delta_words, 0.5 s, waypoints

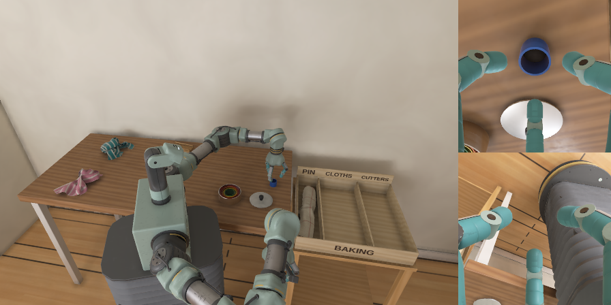R 128 839 549, -1 100 0, -98 -1 18, 49, tips 0 -32 146, 28 16 147, -28 16 146. L 217 962 1221, 0 100 0, 100 0 0, 59, tips 0 38 146, 32 -19 146, -33 -18 146. Base. Camera 1880, -1 55 83, 100 2 0

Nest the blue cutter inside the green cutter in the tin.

R right 0t500500500i500500500m500500500 L down 36 away 1 tipaway 0t500500500i500500500m500499500 B500500500
